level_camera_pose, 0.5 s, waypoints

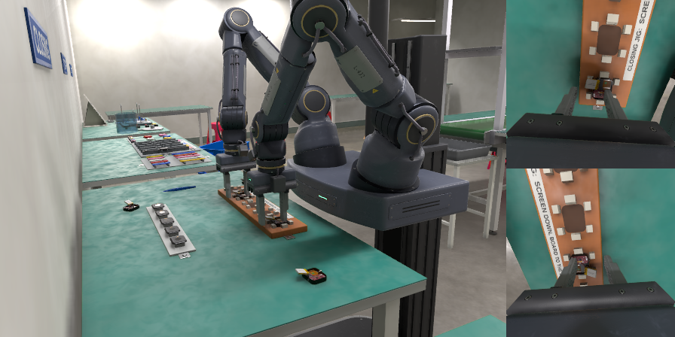R -61 349 1122, 0 100 0, -92 0 -39, 48. L 34 348 899, 0 100 0, 92 0 39, 48. Base. Camera 388, -1 24 97, 100 4 0
R485587531500600500408500461048 L508587475500600500592500539048 B500500500

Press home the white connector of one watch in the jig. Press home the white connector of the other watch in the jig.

R485589531500600500408500461048 L508589475500600500592500539048
